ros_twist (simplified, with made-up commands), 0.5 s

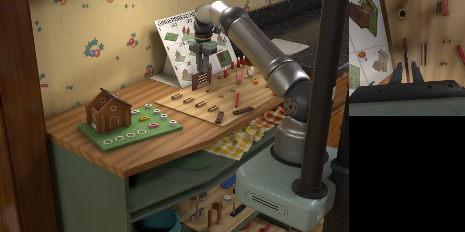R 658 -337 88, 0 0 -100, -100 0 0, 22. Base. Camera -477 1139 748, 60 -68 -43, -75 -66 -1

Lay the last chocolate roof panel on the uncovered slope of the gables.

twist: {linear: {x: 0.001, y: 0.001, z: -0.031}, angular: {x: 0.00, y: 0.00, z: 0.00}}
gripper: {position: 0.022}
cmd_vel: {linear: {x: 0.000, y: 0.000}, angular: {z: 0.000}}
